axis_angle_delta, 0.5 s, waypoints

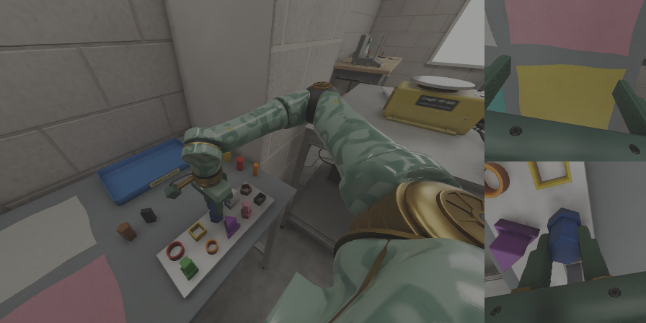R 433 -196 62, 0 -1 -100, 100 7 -1, 27. L 451 296 180, -1 0 -100, -99 12 1, 110. Base. Camera 182 -60 460, 55 -54 -63, -70 -71 0

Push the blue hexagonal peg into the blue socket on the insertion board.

right position: 0.0 0.1 -1.2; rotation: 0.93 0.17 0.33 0.2; gripper: 0.0
left position: 0.0 0.0 0.0
base: 0.0 0.0 0.0
